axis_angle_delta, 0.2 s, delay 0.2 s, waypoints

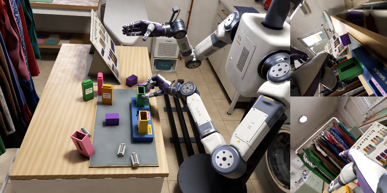R 563 -156 339, 69 71 -13, 72 -69 9, 96, tips 15 -12 123, 21 106 124, 4 106 125, -13 107 122, -28 104 102. L 513 -25 119, 95 -1 -33, 1 100 1, 45, tips 14 -6 124, 15 -87 125, 6 -44 74, -10 -41 64, -22 -40 58. Base. Camera 630 854 796, -11 -77 -62, -99 7 9

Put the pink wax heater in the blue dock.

right position: 0.0 0.0 0.0
left position: -1.6 0.2 1.6; rotation: -0.14 0.99 0.08 0.3; gripper: 4.4; thumb: 0.0 0.0 0.0; index: 0.0 0.0 0.0; middle: 0.0 0.0 0.0; ring: 0.0 0.1 0.1; little: 0.0 0.0 0.0
